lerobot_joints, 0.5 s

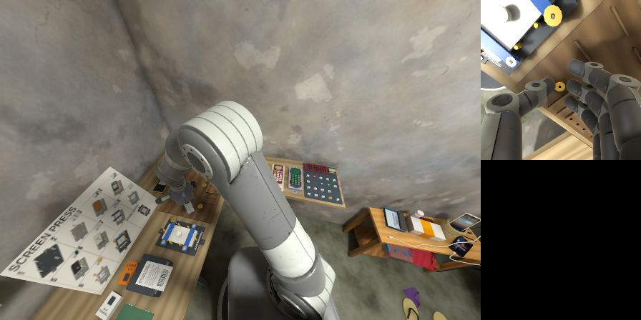R joints -50 30 0 112 -12 41 11, 398 390 106, 5 3 -100, 87 48 5, 15, tips 0 -20 176, 30 18 178, 0 18 178, -30 18 178. Torso joints 763. Base. Camera 19 153 831, 67 -3 -74, -5 -100 0
{"j1.pos": -50.1, "j2.pos": 29.7, "j3.pos": -0.5, "j4.pos": 111.8, "j5.pos": -12.0, "j6.pos": 41.3, "j7.pos": 11.2, "grip.pos": 10, "thumb_x.pos": 0.0, "thumb_y.pos": -20.2, "thumb_z.pos": 175.9, "index_x.pos": 30.3, "index_y.pos": 17.9, "index_z.pos": 178.2, "middle_x.pos": 0.0, "middle_y.pos": 18.4, "middle_z.pos": 178.4, "ring_x.pos": -30.3, "ring_y.pos": 17.8, "ring_z.pos": 178.2, "t1.pos": 763.1, "forward.pos": 0.0, "left.pos": 0.0, "turn_left.pos": 0.0}

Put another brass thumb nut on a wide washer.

{"j1.pos": -31.7, "j2.pos": 32.3, "j3.pos": 14.3, "j4.pos": 113.0, "j5.pos": -20.4, "j6.pos": 38.8, "j7.pos": -39.1, "grip.pos": 10, "thumb_x.pos": 0.0, "thumb_y.pos": -20.5, "thumb_z.pos": 175.8, "index_x.pos": 30.3, "index_y.pos": 17.8, "index_z.pos": 178.1, "middle_x.pos": 0.0, "middle_y.pos": 17.9, "middle_z.pos": 178.5, "ring_x.pos": -30.3, "ring_y.pos": 18.4, "ring_z.pos": 178.2, "t1.pos": 763.1, "forward.pos": 0.0, "left.pos": 0.1, "turn_left.pos": 0.0}
